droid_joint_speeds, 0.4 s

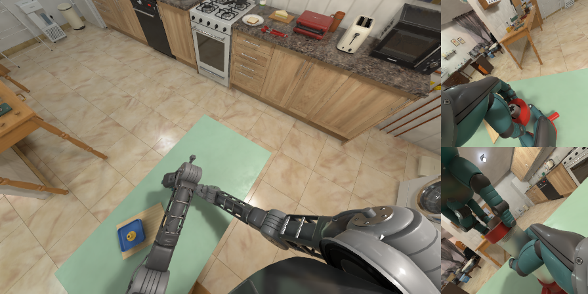R joints 4 -8 -23 52 140 -26 -68, 478 112 920, 19 96 -19, 98 -19 0, 0, tips 16 41 121, 21 59 121, 4 49 122, -12 56 118. L joints 19 3 -47 88 -21 -108 98, 472 73 998, -2 1 -100, -50 -86 0, 51, tips 15 -14 124, 25 -80 125, 6 -80 125, -10 -43 56. Torso joints 596. Base. Camera 214 -32 1740, 38 -23 -90, -51 -86 0

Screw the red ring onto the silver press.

[0.00, 0.00, 0.00, 0.00, 0.00, 0.00, 0.00, 1.00, 0.000, 0.000, 0.000, 0.000, 0.000, 0.000, 0.000, 0.000, 0.000, 0.000, 0.000, 0.000, 0.00, 0.00, 0.00, -0.01, 0.00, 0.01, 0.00, 0.62, 0.003, -0.002, -0.003, -0.003, 0.002, -0.001, 0.000, 0.000, 0.000, 0.000, 0.000, 0.000, 0.000, 0.000, 0.000, 0.000]
